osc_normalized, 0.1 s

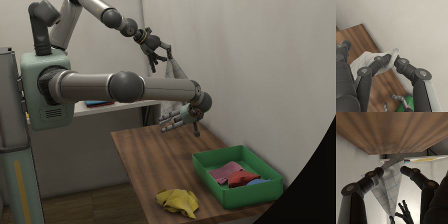R 548 -185 136, 0 85 -53, -100 1 0, 30, tips 0 -25 145, 23 103 129, 0 23 147, -23 102 129. L 568 39 365, 73 21 -65, 61 -62 49, 0, tips 0 7 145, 23 -78 145, 0 -7 149, -23 -88 141. Base. Camera -3 -1859 686, 27 92 -27, 95 -30 -9

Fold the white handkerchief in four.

[0.000, 0.000, 0.000, 0.000, 0.000, 0.000, 0.52, 0.000, 0.000, 0.000, 0.000, 0.000, 0.000, 0.000, 0.000, 0.000, 0.000, 0.000, 0.000, 0.012, 0.007, -0.001, 0.098, -0.022, -0.040, 1.00, 0.000, 0.000, 0.000, 0.000, 0.000, 0.000, 0.000, 0.000, 0.000, 0.000, 0.000, 0.000, 0.000, 0.000, 0.000]
